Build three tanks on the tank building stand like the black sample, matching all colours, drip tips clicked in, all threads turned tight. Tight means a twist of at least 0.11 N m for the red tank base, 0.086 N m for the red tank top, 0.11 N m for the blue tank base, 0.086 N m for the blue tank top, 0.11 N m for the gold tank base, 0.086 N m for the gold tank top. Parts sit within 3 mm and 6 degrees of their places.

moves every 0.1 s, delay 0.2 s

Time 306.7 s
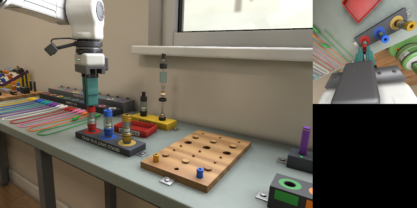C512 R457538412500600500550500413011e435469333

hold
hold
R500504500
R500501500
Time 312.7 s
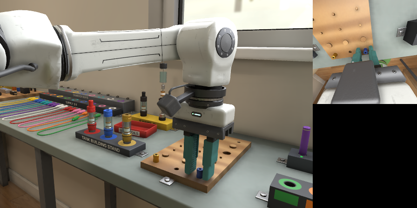C512 R521557356500600500581500441018e449498314

R500500500
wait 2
R500489500
R499478501
R493467506
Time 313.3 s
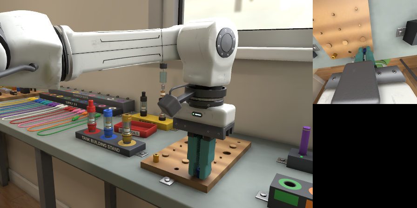C512 R521556356500600500581500441011e449498314

R486463514
R477466523
R471474529e478472517
R466481534e476469516
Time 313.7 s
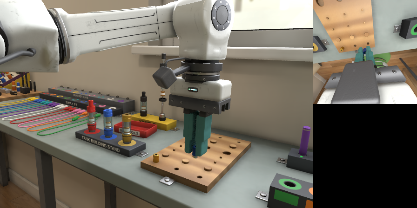C512 R517543360500600500581500441011e445493318

R464485536e480475510
R464489536e484482505
R463491536e487483504
R463494537e489484504
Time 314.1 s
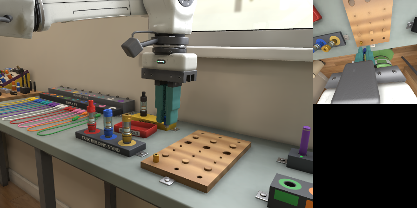C512 R502535373500600500581500441011e437482323

R463496537e491485505
R463498537e493487507
R463499536e495487508
R467502532e498489508
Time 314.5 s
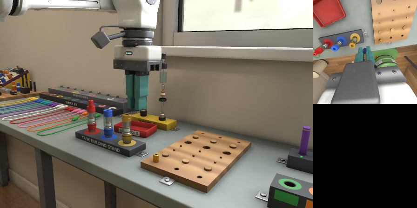C512 R486533388500600500581500441011e433476325

R472503527e500491508
R480505520
R488505512
R495504505
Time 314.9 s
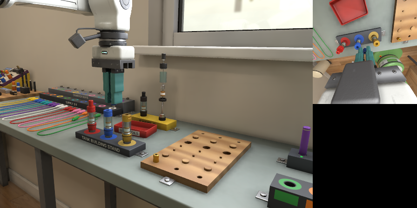C512 R472534400500600500581500441011e432472329

hold
hold
hold
hold
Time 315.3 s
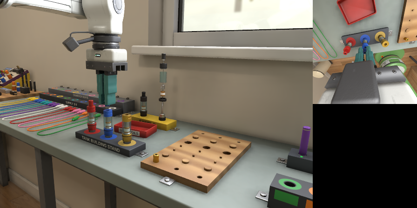C512 R470535403499600500581501441011e433472329

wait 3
R501501500
R501503500
R500504499
R500504499500501500500
R500504500500508499500
